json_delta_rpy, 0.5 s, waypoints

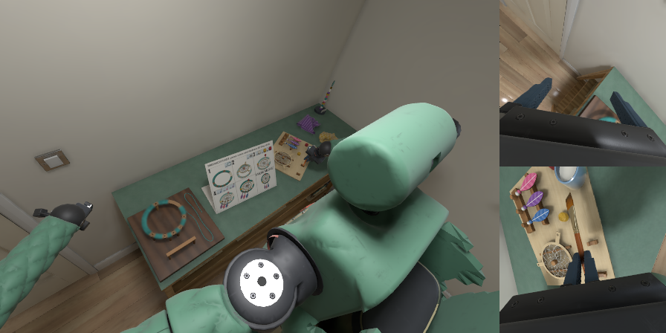R 494 -657 98, 41 -10 -91, -88 -31 -37, 8. L 667 539 260, 49 7 -87, 50 -84 21, 110. Base. Camera 62 371 1130, 42 -49 -76, -61 -78 16

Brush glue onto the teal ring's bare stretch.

{"right": {"position": {"x": 18.7, "y": -41.4, "z": 20.3}, "rotation": {"roll": 16.8, "pitch": 5.0, "yaw": -0.5}, "grip": 0.00}, "left": {"position": {"x": 1.9, "y": -0.8, "z": -0.9}, "rotation": {"roll": 0.0, "pitch": 0.1, "yaw": 0.0}}}
